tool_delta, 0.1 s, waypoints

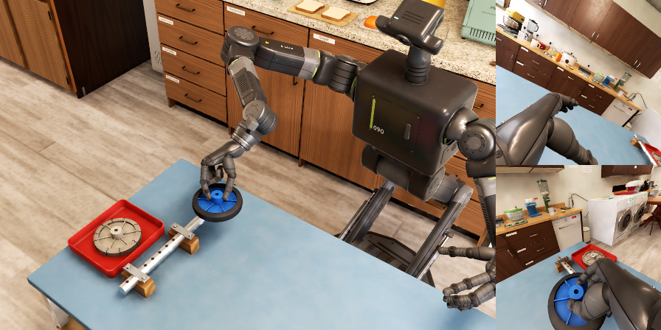R -79 878 897, -2 74 -67, -100 0 3, 14, tips 15 25 124, 15 63 125, 7 45 62, -10 43 56, -22 42 51. L 395 824 623, -92 35 17, 21 10 97, 96, tips 15 12 123, 21 -106 124, 4 -106 125, -13 -107 122, -28 -104 102. Base. Camera 1899, 0 66 75, 100 0 0

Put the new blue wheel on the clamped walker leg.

R486517477497500503487t501517496i502483494m500500500r500499501l500500500 L499499500500500500500 B500500500
